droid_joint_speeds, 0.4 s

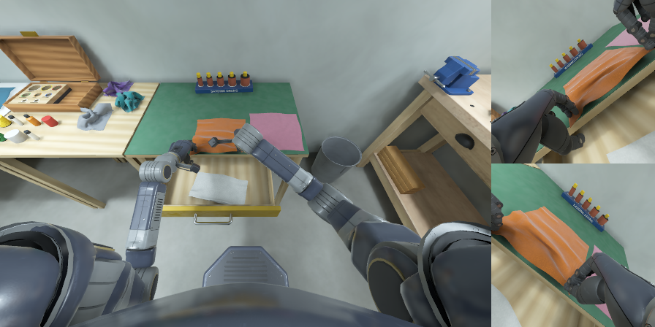R joints 5 42 -55 86 5 -81 47, 543 23 855, 7 1 -100, 99 10 7, 0, tips 14 47 123, 23 45 124, 5 53 127, -10 43 56, -22 41 51. L joints 81 14 -80 105 18 -49 -5, 530 232 826, 34 -3 -94, -93 9 -35, 37, tips 15 -21 124, 24 -71 126, 6 -75 126, -10 -40 66, -21 -39 60. Torso joints 550. Base. Head 0 56. Camera 104 1 1399, 56 0 -83, 0 -100 0

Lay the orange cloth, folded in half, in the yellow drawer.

[0.01, -0.02, -0.01, 0.03, -0.02, -0.02, 0.01, 1.00, 0.000, 0.000, 0.000, 0.000, 0.000, 0.000, 0.000, 0.000, 0.000, 0.000, 0.000, 0.000, 0.000, 0.000, 0.000, 1.00, 0.19, -1.14, -0.01, 0.04, 0.67, 0.15, 0.66, 0.000, 0.000, 0.000, 0.000, -0.007, -0.001, 0.000, 0.006, -0.004, 0.000, 0.000, 0.000, 0.000, 0.000, 0.000, 0.000, 0.000, 0.000, 0.000, 0.00, 0.00]
